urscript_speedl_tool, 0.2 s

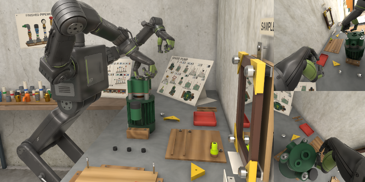R 28 229 1065, -1 100 0, 100 1 2, 7, tips 18 31 107, 18 63 108, 6 44 74, -10 41 66, -21 39 59. L 144 150 1368, -9 97 -24, -57 15 81, 8, tips 18 -30 106, 18 -64 108, 6 -44 74, -10 -40 66, -22 -39 60. Base. Camera 487, -1 25 97, 100 5 0

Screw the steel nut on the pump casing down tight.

speedl(in_tool([0.001, 0.002, 0.000, -0.01, 0.00, -1.45]), a=5) # right
rq_move(237) # right
set_thumb([0.000, 0.000, 0.000]) # right
set_index([0.000, 0.000, 0.000]) # right
set_middle([0.000, 0.000, 0.000]) # right
set_ring([0.000, 0.000, 0.000]) # right
set_little([0.000, 0.000, 0.000]) # right
speedl(in_tool([0.000, 0.000, 0.000, 0.00, 0.00, 0.00]), a=5) # left
rq_move(232) # left
set_thumb([0.000, 0.000, 0.000]) # left
set_index([0.000, 0.000, 0.000]) # left
set_middle([0.000, 0.000, 0.000]) # left
set_ring([0.000, 0.000, 0.000]) # left
set_little([0.000, 0.000, 0.000]) # left
set_base([0.000, 0.000, 0.00])
